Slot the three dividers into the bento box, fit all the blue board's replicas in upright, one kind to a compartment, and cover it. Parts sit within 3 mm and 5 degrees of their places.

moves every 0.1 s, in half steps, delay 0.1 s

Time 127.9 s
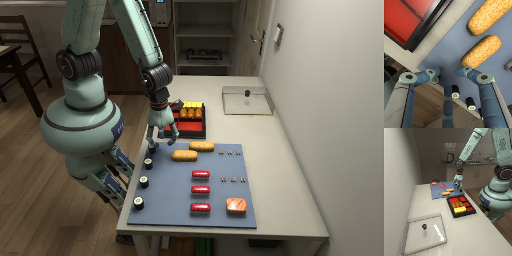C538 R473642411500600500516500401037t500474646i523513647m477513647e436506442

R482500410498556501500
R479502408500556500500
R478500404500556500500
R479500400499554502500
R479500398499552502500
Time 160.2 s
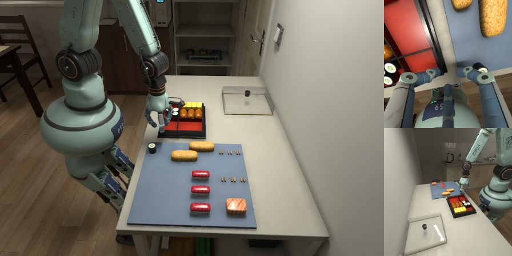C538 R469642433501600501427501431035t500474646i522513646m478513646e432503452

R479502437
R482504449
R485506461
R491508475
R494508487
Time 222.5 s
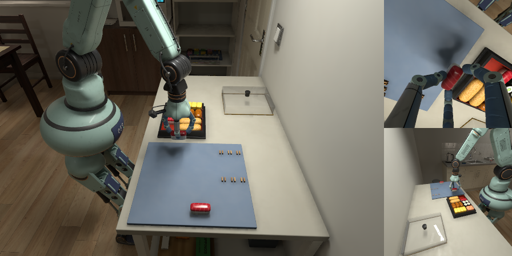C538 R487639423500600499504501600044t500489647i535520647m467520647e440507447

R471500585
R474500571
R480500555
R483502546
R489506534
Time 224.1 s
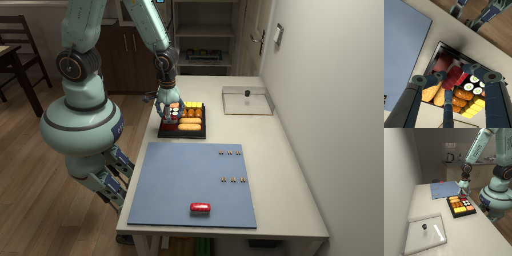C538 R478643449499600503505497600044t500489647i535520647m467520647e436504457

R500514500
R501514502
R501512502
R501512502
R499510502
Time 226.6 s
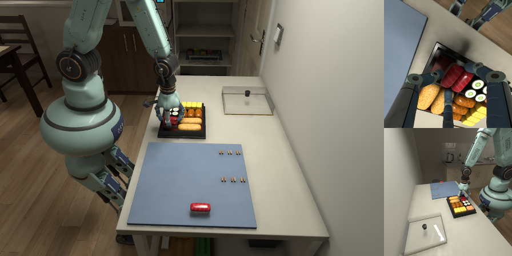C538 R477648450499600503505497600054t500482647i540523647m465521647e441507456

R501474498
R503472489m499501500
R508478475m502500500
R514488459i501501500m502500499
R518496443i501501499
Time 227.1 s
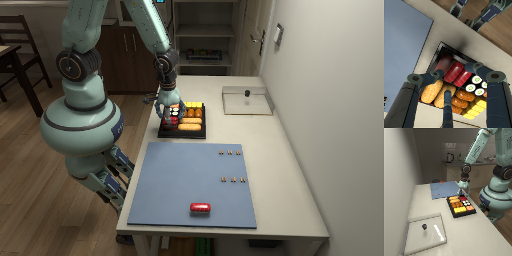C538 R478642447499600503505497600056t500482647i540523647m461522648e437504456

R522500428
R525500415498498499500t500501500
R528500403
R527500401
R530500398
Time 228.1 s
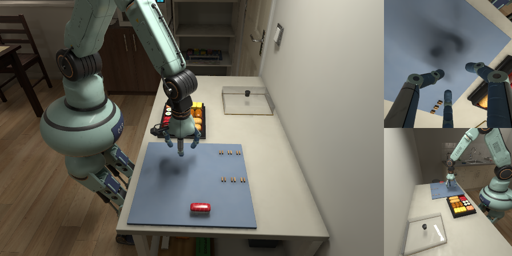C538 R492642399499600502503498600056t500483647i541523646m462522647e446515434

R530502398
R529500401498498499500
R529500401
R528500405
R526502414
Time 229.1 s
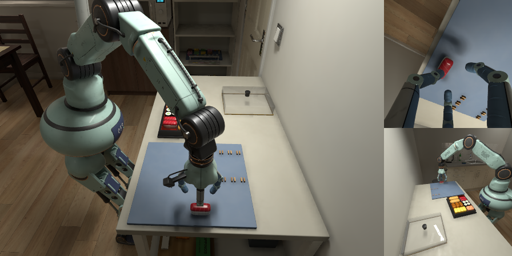C538 R506642352500600501502499600056t500483647i541523646m462522647e454539409

R504506491498500501500
R499502496
hold
hold
hold
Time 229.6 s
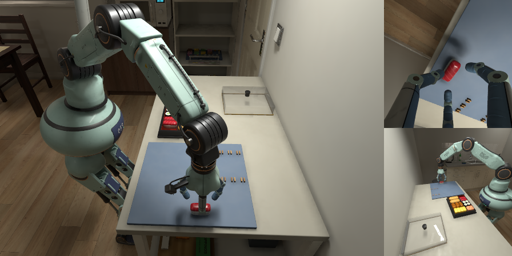C538 R507643349500600500502500600056t500483647i541523646m462522647e455542407

R500510500
R500518500500502500500
R500524500
R500524500500502500500
R500522500
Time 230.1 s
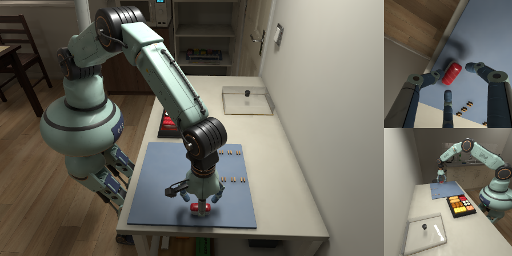C538 R507647349500600500503500600056t500483647i541523646m462522647e455543406

R498518501
R498510501
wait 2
Rt500502500i497498500m503498500
hold
Rt500503500m503498500
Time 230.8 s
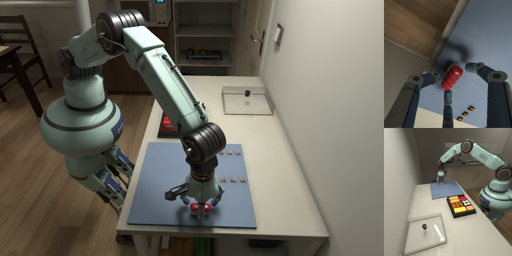C538 R506650349500600500503500600053t500484647i540523646m463521647e456545406

Rt500503500i497498500m503498500
Rt500503500m503498500
Ri497499501m503498500
Ri497499500m503498499
Rt500502499i497498500m504498500
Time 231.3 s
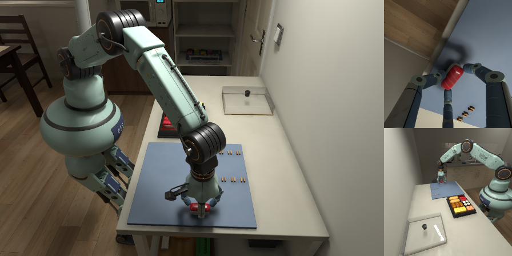C538 R506650349500600500503500600046t500487647i536521647m467519647e456545406

Rt500503498i496498499m504498499
hold
Rt500503498m505498499
Rm505499499
R500498500t500503499
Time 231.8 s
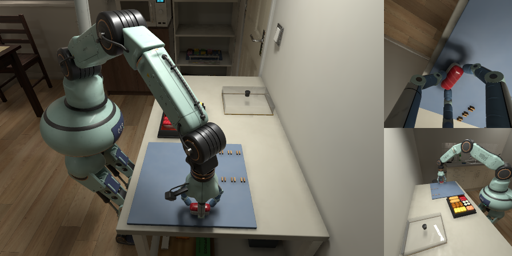C538 R506650349500600500503500600044t500488646i535521647m468519647e456545406

R500486500
R500470500
R501460502
R499458504
R494464516
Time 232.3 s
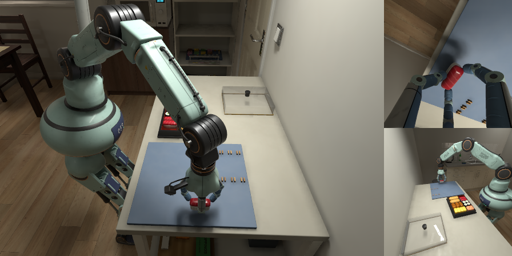C538 R507644349500600500503500600044t500489646i536521647m468520647e455542407

R489474530
R487484543
R484494554
R480498570
R475498583
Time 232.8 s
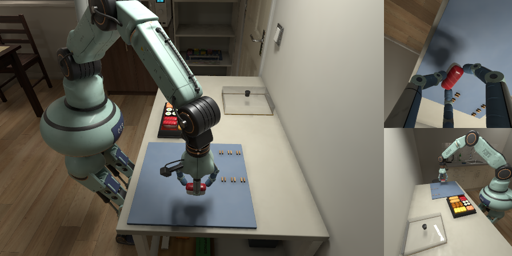C538 R503639360500600500503500600044t500489646i536521647m468520647e452532413

R470498597
R468500602502498499500
R465500607
R465500607501498502500
R467500606501498502500
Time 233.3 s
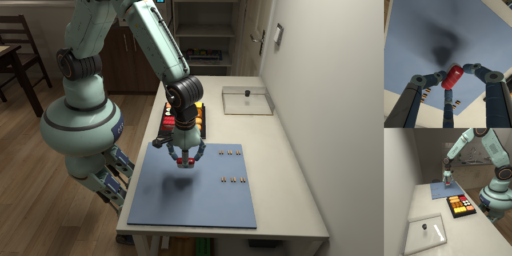C538 R495639387501600500502500600044t500489646i536521647m468520647e447518428

R468500604
R467500606
R467498606502498499500
R468498604
R468500602502498501500
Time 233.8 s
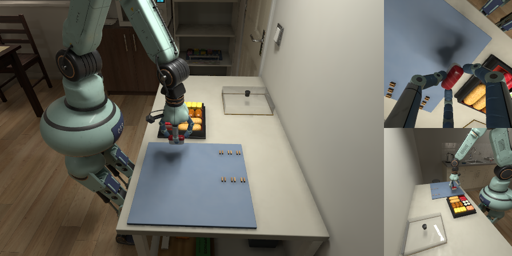C538 R486639416501600499501501600044t500489646i536521647m468520647e441508443

R471500593
R476500579
R480502565
R483502552
R488504539
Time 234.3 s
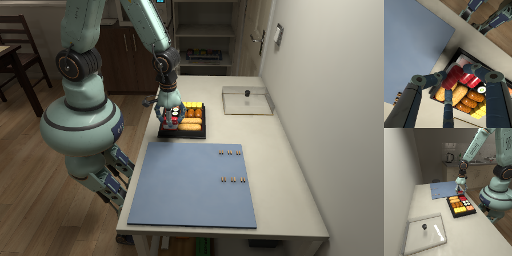C538 R479639438500600500500500600044t500489646i536521647m468520647e435504453

R492506525500498500500
R497506511
hold
R500500500
hold
hold
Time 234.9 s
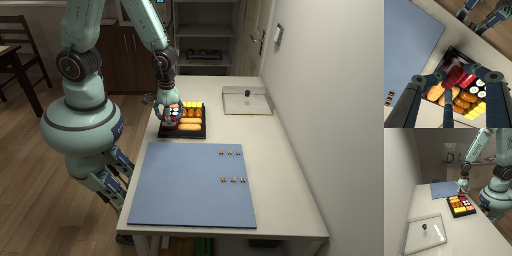C538 R478640443500600500499500600044t500489646i536521647m468520647e434503456

R501504498506504500500
R501508496511504501500
R501512496
R499516498
R501516502500502500500
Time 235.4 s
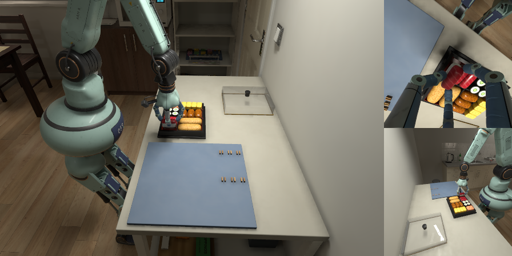C538 R478642442500600505501495600044t500489646i536521647m468520647e436504454

R501514502
R500512500
R498514499
R498512501
R500510500
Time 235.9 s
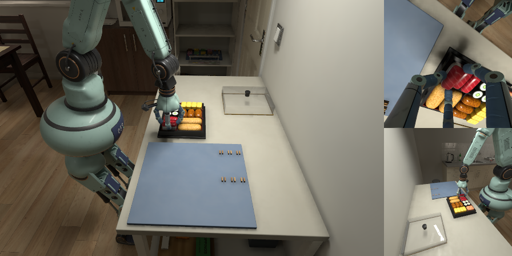C538 R478646442499600505502495600044t500489646i536521647m468520647e440506453

R500506500
R500504500
hold
hold
hold
Rt500498499i504502500m497502500
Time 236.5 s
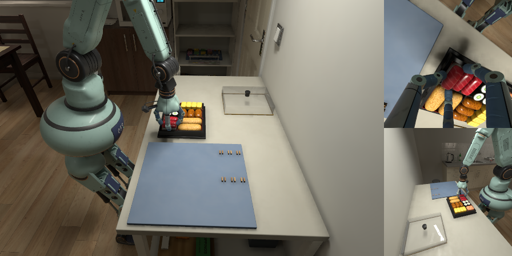C538 R478647442500600505502495600044t500489646i536521647m468520647e441507452

hold
Ri504502500m497502500
Rt500497500m497501500
Rt500496501i501500500m498501500
Ri499500500m499500500
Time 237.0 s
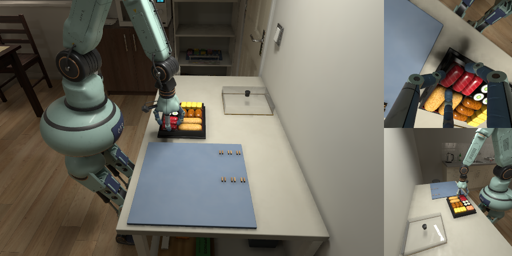C538 R478647442500600505502495600052t500486645i540523647m465522647e441507452

Ri499500500
hold
hold
R500486500t500487500i487492500m509493500
R501470502m510493500
R501458510500504500500m508494500
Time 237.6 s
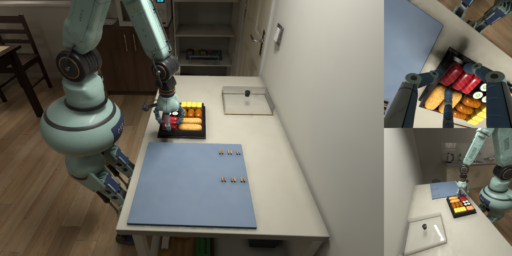C538 R478645442500600505502495600050t500477646i534520647m468519647e440506453

R503454520498510501500
R509460533498520501500
R513470548498530501500
R516472560496542501500
R518472566496550501500
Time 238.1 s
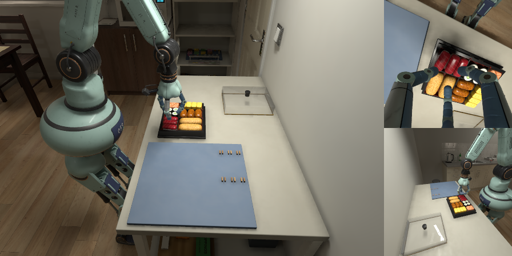C538 R480635451500600503520497598044t500470646i526515647m474515647e431501458

R517474562496544501500
R514478552498534501500
R510484537500522500500
R507490525500514500500
R503494512
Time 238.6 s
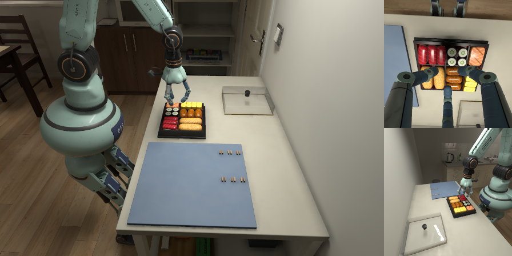C538 R483629465500600500550500587044t500470646i526515647m474515647e427500463

R501498504
hold
hold
hold
R492510492504492499500
R483520482508480498500
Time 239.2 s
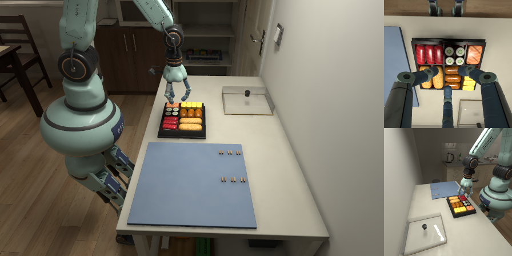C538 R484629466500600500550500586044t500470646i526515647m474515647e427500463

R474530474514466498500
R466536468520452497500
R468536467521450494500
R469536469519454493500
R477526475513468494500
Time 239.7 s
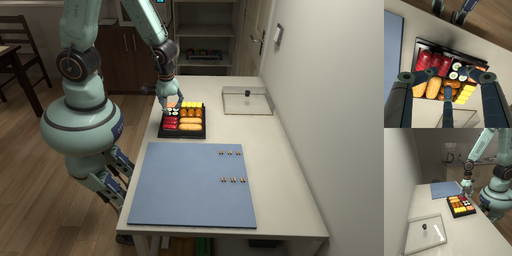C538 R476637459501599516517484597044t500470646i526515647m474515647e430501459

R483518484507480496500
R492508494
R498504499500496500500
R500500500500498500500
hold
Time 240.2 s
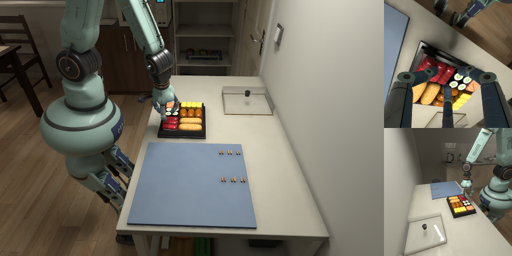C538 R473641456501598521503479598044t500470646i526515647m474515647e433503455

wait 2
R502506499
R503512497
R501516498
R500516500
R500510500
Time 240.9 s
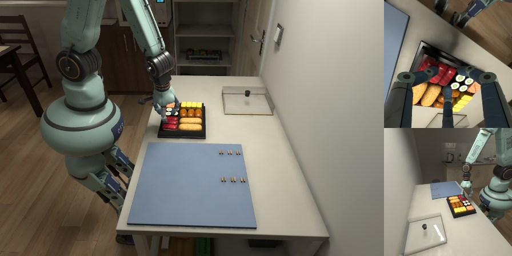C538 R473643455501598521503479598044t500470646i526515647m474515647e436504455

R500504500
hold
R499500498
R501500496
R500500494
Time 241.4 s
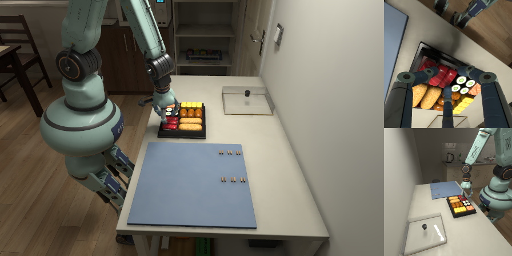C538 R473644455501598521503479598044t500470646i526515647m474515647e437505454

hold
hold
R501496502
R501494502
R501488502
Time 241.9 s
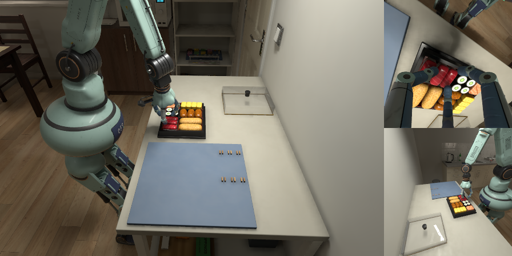C538 R473644455501598521503479598044t500470646i526515647m474515647e437504454

R500484500
R505482496500498500500
R512484491499492498500
R514488490495474495500
R511490493490456492500
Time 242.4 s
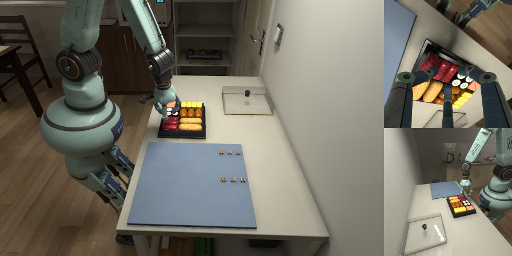C538 R475640453501598520498480598044t500470646i526515647m474515647e434503455

R507492496489448491500
R506494498490446492500
R506494498488446495500
R505494496488444495500
R505494496488444495500
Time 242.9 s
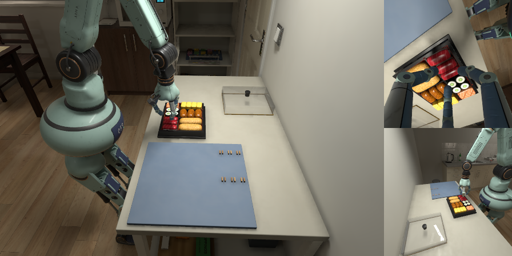C538 R477638452500600510451492586044t500470646i526515647m474515647e432502457

R505494496489444497500
R507494496489446499500
R507494496491454498500
R505494496496472499500
hold
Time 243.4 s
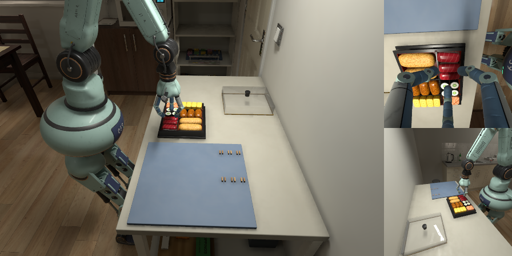C538 R478636451500600501416500554044t500470646i526515647m474515647e431501459

R500500500
hold
hold
hold
R497510497485500500500
R496520495473500501500
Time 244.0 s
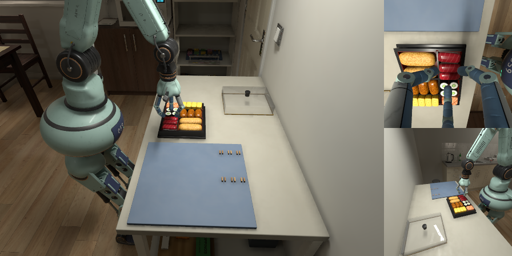C538 R478636451500600499415500553044t500470646i526515647m474515647e431501459

R497524497471500502500
R497520497475502500500
R497512497485502500500
R499504498496500499500
hold
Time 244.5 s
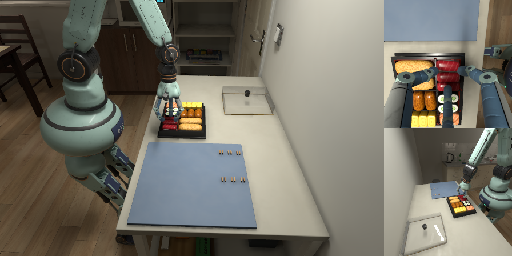C538 R478641449499598480415510552044t500470646i526515647m474515647e436504462

hold
hold
R500506500
R499512498500498500500
R499516498
R500514500
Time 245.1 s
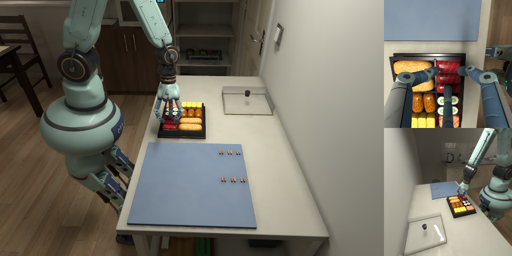C538 R478643449499598480415510551044t500470646i526515647m474515647e437504462

R500510500
hold
R499502498
R499500496
R501500496
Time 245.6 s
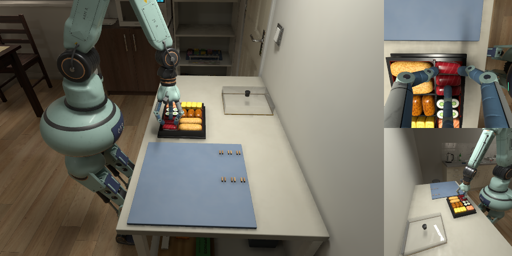C538 R477645449499598480415510551044t500470646i526515647m474515647e439505462

R501500496
hold
hold
R500496500
R501494502
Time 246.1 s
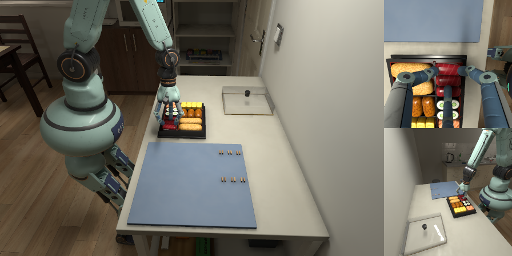C538 R478644448499598480415510551044t500470646i526515647m474515647e439505462

R501488502
R499484504
R500482515
R500482525504500501500
R500482531516502500500
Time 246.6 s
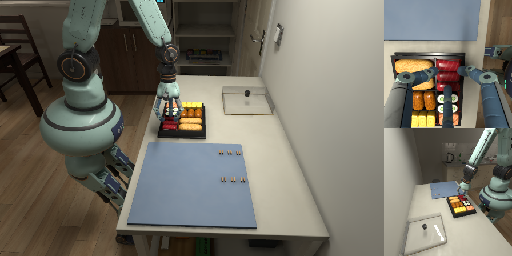C538 R477641450499598480415510551044t500470646i526515647m474515647e436504462

R500480531527502499500
R500484525527502499500
R501488520521500501500
R501492512513500501500
hold
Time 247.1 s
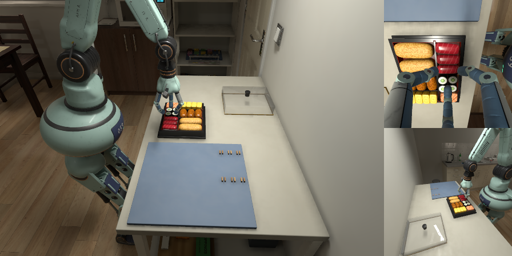C538 R478636458500600499415500553044t500470646i526515647m474515647e430501461

R500500500
hold
hold
R510504491499510496500
R522508482500520492500
R534512474502534485500
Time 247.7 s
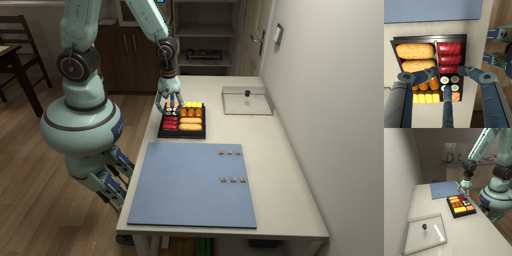C538 R479637457502600500418502558044t500470646i526515647m474515647e431501461

R541514468503548481500
R541514468504552478500
R539512469505546480500
R531510475505532486500
R521506484502518491500
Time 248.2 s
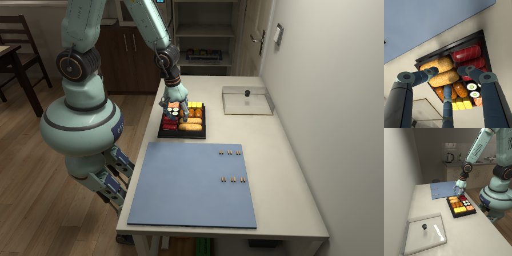C538 R490640448518598500449510585044t500470646i526515647m474515647e435503458

R510504491501508496500
hold
hold
hold
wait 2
R500506500
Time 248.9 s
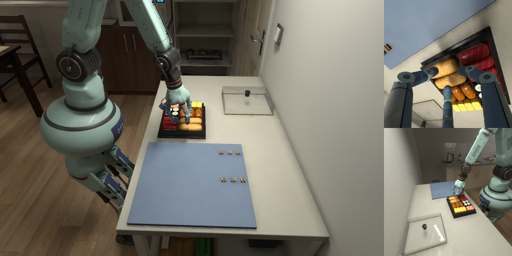C538 R492641447521598499454510588044t500470646i526515647m474515647e437504457

R500512500
R500518500
R500520500
R500514500
hold
